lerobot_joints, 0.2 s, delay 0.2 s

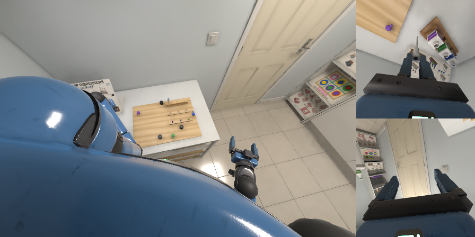R joints -3 -42 143 -1 -30 1, 392 -202 315, 94 4 -34, -4 100 0, 94. L joints 61 8 113 2 -100 -3, 307 608 229, 19 29 -94, -84 54 0, 23. Torso joints 800. Base. Camera 90 26 908, 44 19 -88, 40 -92 0
{"right_j1.pos": -2.8, "right_j2.pos": -42.3, "right_j3.pos": 142.6, "right_j4.pos": -1.2, "right_j5.pos": -30.4, "right_j6.pos": 1.2, "right_grip.pos": 100, "left_j1.pos": 60.7, "left_j2.pos": 7.6, "left_j3.pos": 113.0, "left_j4.pos": 1.5, "left_j5.pos": -100.4, "left_j6.pos": -3.1, "left_grip.pos": 24, "t1.pos": 800.1, "forward.pos": 0.0, "left.pos": 0.0, "turn_left.pos": 0.0}

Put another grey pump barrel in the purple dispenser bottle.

{"right_j1.pos": -2.6, "right_j2.pos": -42.2, "right_j3.pos": 142.6, "right_j4.pos": -0.7, "right_j5.pos": -30.4, "right_j6.pos": 0.8, "right_grip.pos": 100, "left_j1.pos": 69.0, "left_j2.pos": 12.2, "left_j3.pos": 108.0, "left_j4.pos": 1.5, "left_j5.pos": -100.2, "left_j6.pos": -4.4, "left_grip.pos": 0, "t1.pos": 800.1, "forward.pos": 0.0, "left.pos": 0.0, "turn_left.pos": 0.0}
